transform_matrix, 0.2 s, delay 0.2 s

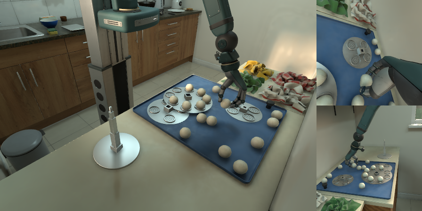R 640 -102 86, -18 -30 -94, 92 28 -27, 34, tips 15 22 124, 21 71 125, 4 71 125. Base. Camera 701 -770 494, -40 70 -59, 85 52 3
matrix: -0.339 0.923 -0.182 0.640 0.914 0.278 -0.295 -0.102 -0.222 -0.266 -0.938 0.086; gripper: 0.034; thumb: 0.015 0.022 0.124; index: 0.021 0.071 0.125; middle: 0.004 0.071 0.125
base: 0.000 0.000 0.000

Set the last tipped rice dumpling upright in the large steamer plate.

matrix: -0.437 0.898 0.045 0.600 0.801 0.412 -0.435 -0.105 -0.409 -0.154 -0.899 0.085; gripper: 0.019; thumb: 0.016 0.026 0.124; index: 0.021 0.068 0.125
